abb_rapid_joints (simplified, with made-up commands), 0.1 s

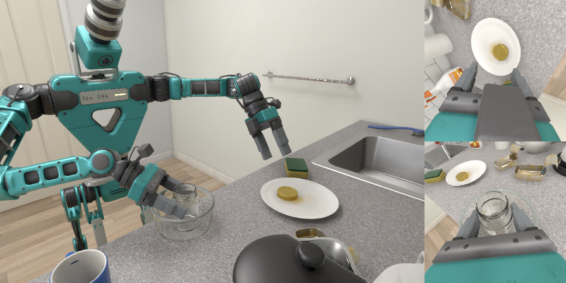R joints 60 28 -70 101 -140 41 28, 549 46 64, 59 66 -47, 75 -66 0, 68. L joints 88 59 -79 97 -113 79 123, 569 333 126, 51 10 -86, -86 12 -49, 76. Torso joints 200. Camera 1008 -189 409, -77 53 -35, 57 82 -1
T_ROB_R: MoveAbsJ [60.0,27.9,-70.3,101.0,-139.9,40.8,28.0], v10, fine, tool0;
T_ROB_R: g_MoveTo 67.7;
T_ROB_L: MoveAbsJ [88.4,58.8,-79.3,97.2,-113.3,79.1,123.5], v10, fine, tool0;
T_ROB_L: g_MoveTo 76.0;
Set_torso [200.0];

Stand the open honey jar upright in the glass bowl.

T_ROB_R: g_MoveTo 82.7;
T_ROB_L: MoveAbsJ [88.4,58.8,-79.3,97.1,-113.2,79.1,123.4], v10, fine, tool0;
